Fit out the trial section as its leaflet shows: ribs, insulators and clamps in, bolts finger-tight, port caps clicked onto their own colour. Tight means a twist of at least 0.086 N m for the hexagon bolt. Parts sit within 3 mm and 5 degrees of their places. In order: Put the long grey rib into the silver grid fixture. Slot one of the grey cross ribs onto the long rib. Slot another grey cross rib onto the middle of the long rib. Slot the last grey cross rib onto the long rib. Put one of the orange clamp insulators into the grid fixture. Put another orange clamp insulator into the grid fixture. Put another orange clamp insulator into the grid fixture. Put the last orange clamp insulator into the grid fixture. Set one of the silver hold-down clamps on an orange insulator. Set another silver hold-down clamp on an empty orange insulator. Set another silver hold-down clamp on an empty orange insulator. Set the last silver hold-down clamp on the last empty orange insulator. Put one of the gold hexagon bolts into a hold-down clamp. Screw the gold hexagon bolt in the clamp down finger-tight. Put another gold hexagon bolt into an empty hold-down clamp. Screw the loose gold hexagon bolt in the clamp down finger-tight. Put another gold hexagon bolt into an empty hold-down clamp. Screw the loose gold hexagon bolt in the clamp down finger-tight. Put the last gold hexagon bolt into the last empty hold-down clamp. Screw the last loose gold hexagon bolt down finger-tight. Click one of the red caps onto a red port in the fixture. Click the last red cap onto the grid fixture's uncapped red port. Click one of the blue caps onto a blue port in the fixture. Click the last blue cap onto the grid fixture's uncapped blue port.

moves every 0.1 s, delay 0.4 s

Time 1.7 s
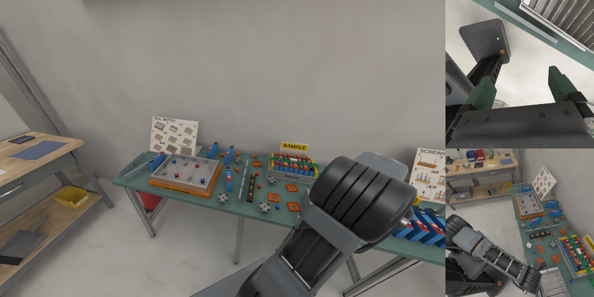C534 R614629335499600500592501539094e549551288 E478534

hold
B501500503
B505500511
B509500524
R499500502 B514500536
B518501547
R499500501 B522501557
B526502565
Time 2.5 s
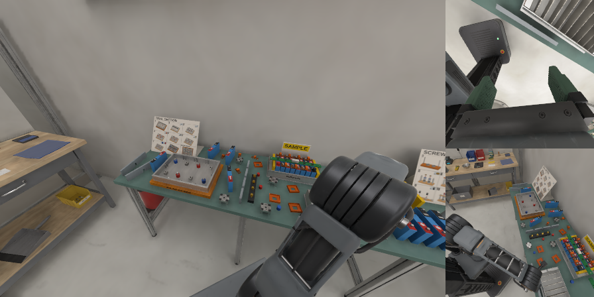C534 R614629335499600500592501539094e549551288 E478534

B529502570
B530502575
B532502578
B533503581
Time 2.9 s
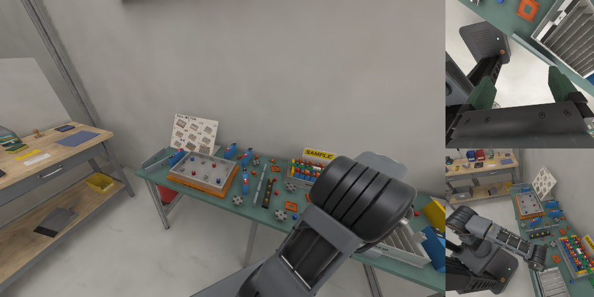C534 R614629335499600500592501539094e550551287 E478534

R499500501 B532503581
B531502578
B530502572
B528502568
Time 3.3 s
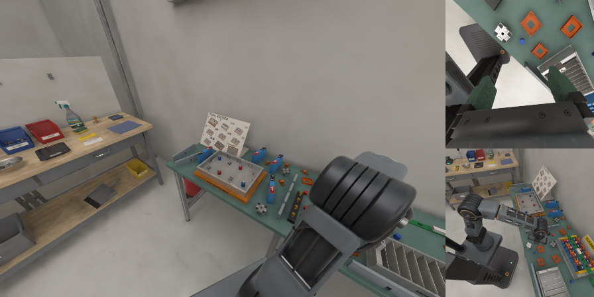C534 R614629335499600500592501539094e550551286 E478534

B525502563
B522501553
B518501542
R501500499 B513501532
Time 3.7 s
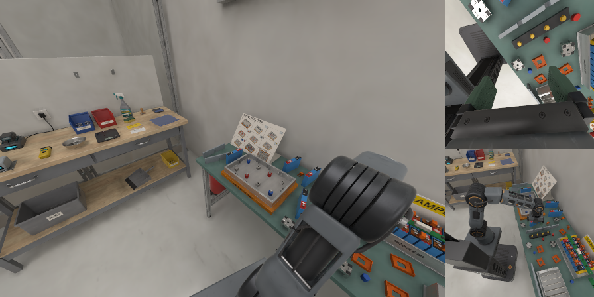C534 R614629335499600500592501539094e550551286 E478534

B508501522
B504501510
R501500499 B506501500
B514500491
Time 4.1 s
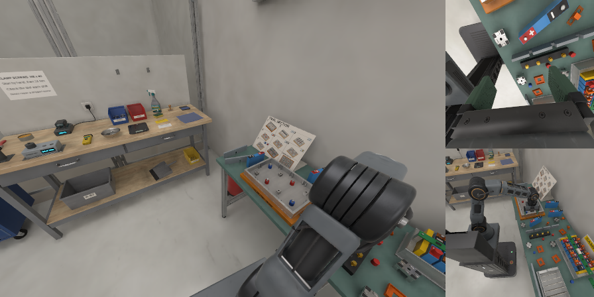C534 R614629335499600500592501539094e550551287 E478534

B526500484
R499500502 B538500477
B548499472
B556498466
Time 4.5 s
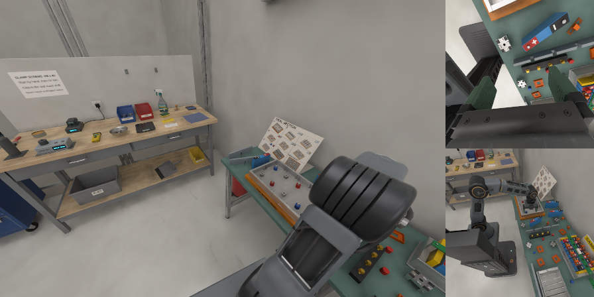C534 R614629335499600500592501539094e549551288 E478534

B561498464
B566498464
R500500500 B569498462
B569497461
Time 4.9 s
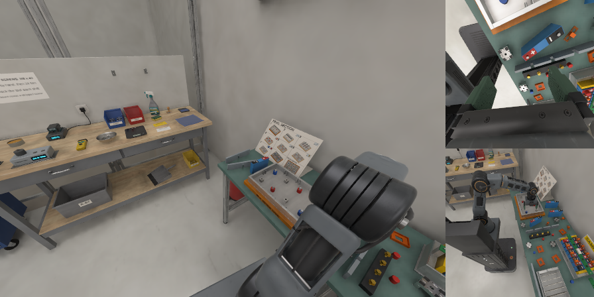C534 R614629335499600500592501539094e550551286 E478534

B567497462
R501500499 B563498466
B556498471
B547498474
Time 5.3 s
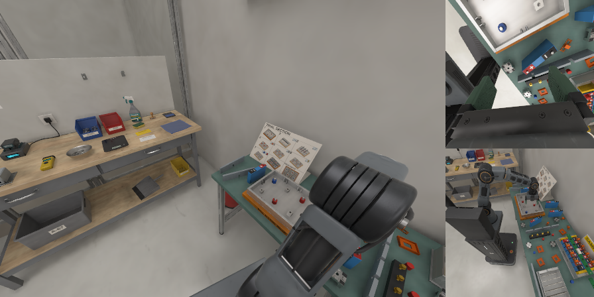C534 R614629335499600500592501539094e550551285 E478534

B538499479
B527499488
R499500500 B516499493
hold
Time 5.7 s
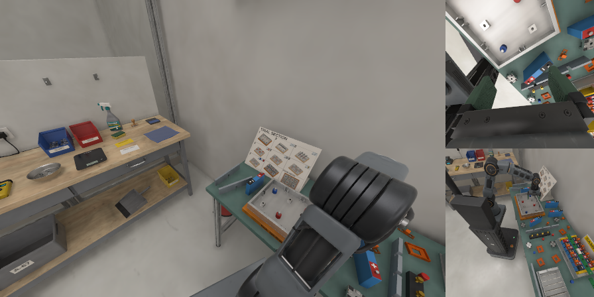C534 R614629334499600500592501539094e550551286 E478534

hold
hold
hold
B500500500
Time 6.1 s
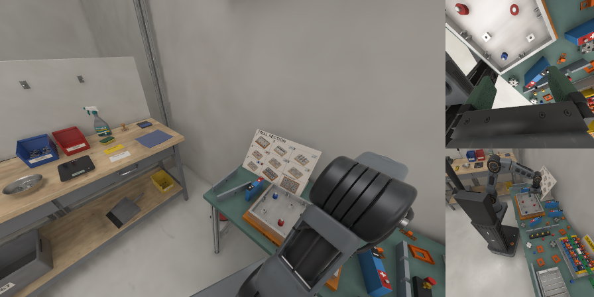C534 R614629335499600500592501539094e549551288 E478534

B500500496
B500500488
B500500478
B500500469
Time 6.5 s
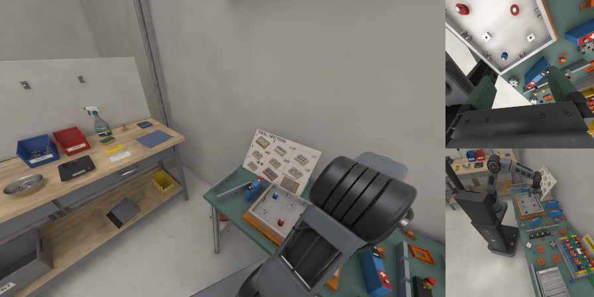C534 R614629335499600500592501539094e549551288 E478534

B500500461
R501500499 B500500453
B499500445
B499500438
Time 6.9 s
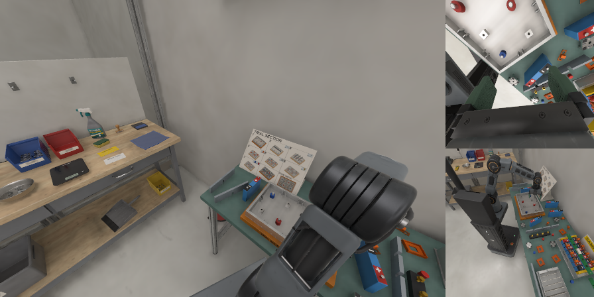C534 R614629335499600500592501539094e549551288 E478534

B500500433
B500500428
B500500423
B499500419
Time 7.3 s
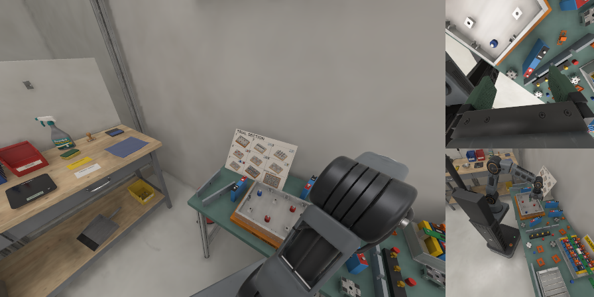C534 R614629334499600500592501539094e548551289 E478534

B499500416
B500500414
B500500414
R500500500 B500500414
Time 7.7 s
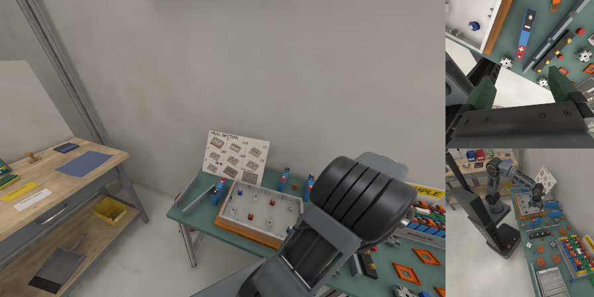C534 R614629334499600500592501539094e548551289 E478534

B499500416
B499500418
B499500422
B500500427
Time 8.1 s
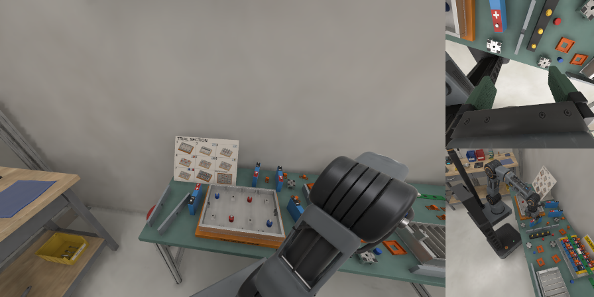C534 R614629334499600500592501539094e548551289 E478534

B500500431
B500500437
B500500445
B500500452
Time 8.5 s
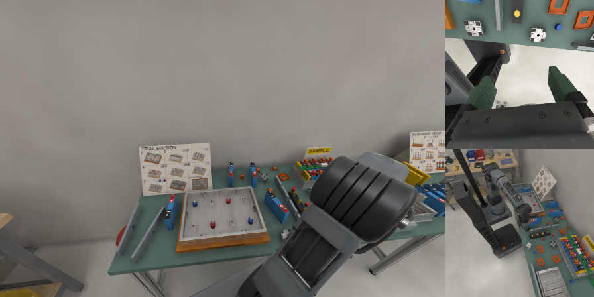C534 R614629334499600500592501539094e548551289 E478534

R499500501 B499500460
B499500469
B500500478
B500500487
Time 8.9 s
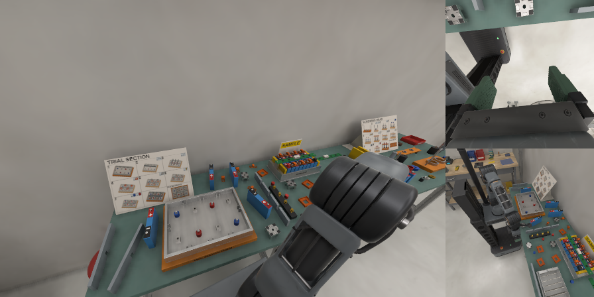C534 R614629334499600500592501539094e549551289 E478534

R499500501
hold
hold
R496493504500500500460 B500500500
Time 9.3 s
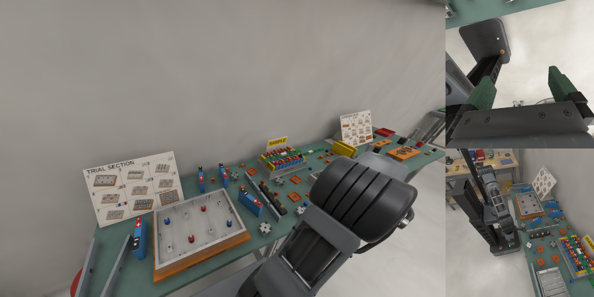C534 R614629334499600500592501539094e549551288 E478534

R491489509500500500460
R480497520500500500460
R470510529
R465520535500500500460
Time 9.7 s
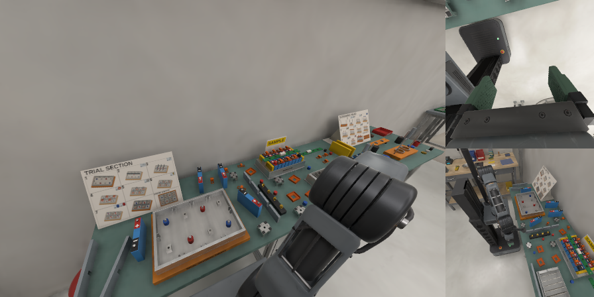C534 R614629335499600500592501539094e549551288 E478534

R464523536500500500460
R464525536501500500465
R464526536
R464526535
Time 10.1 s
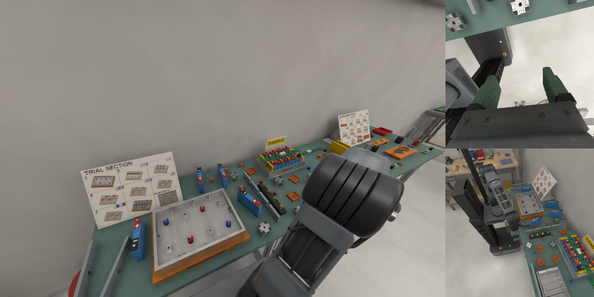C534 R604629344500600499592501539072e546551289 E478534

R465527535
R465527535
R465526535
R464526535
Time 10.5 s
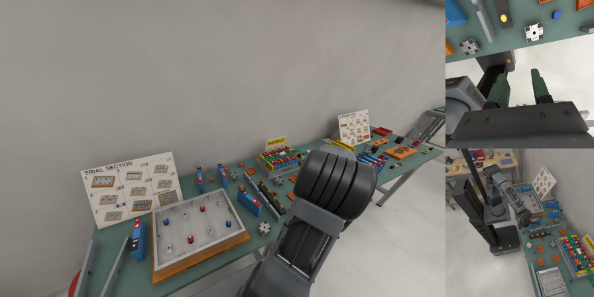C534 R589640359500600500592500539036e544552296 E478534

R465527536
R465528536
R465528536
R466527534
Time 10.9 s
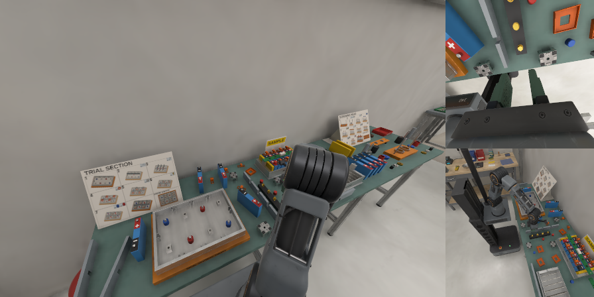C534 R574651373500600500592500539032e543556306 E478534

R469526531
R477523524501499500500
R485518516
R493510508
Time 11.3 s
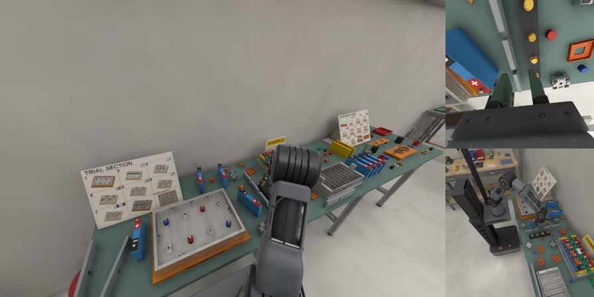C534 R559663388500600499592500539032e540563319 E478534

hold
hold
hold
hold
